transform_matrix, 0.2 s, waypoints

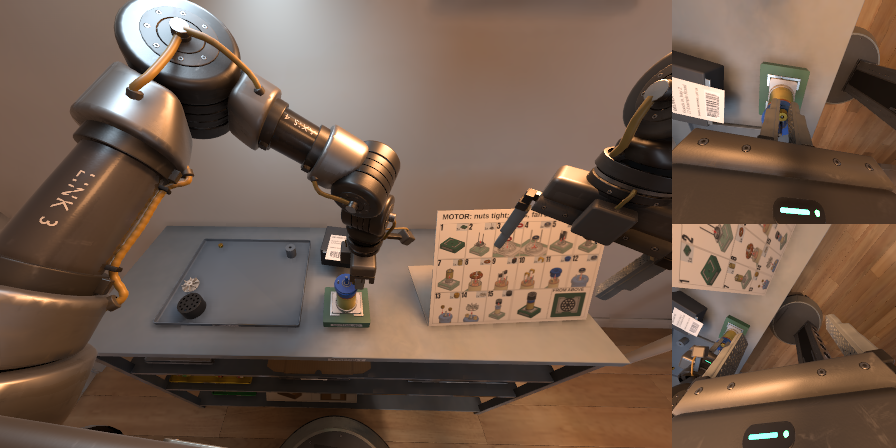R 359 -268 339, 0 0 -100, -64 -77 0, 110. L 432 -14 142, 0 0 -100, -100 -1 0, 13. Base. Camera 133 8 589, 73 8 -67, 11 -99 0
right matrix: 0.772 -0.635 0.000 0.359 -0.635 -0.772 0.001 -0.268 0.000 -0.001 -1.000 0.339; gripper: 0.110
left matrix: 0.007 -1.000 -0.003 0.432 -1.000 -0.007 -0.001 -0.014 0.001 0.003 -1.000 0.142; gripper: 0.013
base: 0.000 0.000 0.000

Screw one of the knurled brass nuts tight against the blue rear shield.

right matrix: 0.773 -0.635 0.000 0.359 -0.635 -0.773 0.000 -0.267 0.000 -0.001 -1.000 0.339
left matrix: -0.298 -0.955 0.004 0.431 -0.955 0.298 0.003 -0.013 -0.004 -0.003 -1.000 0.141; gripper: 0.000
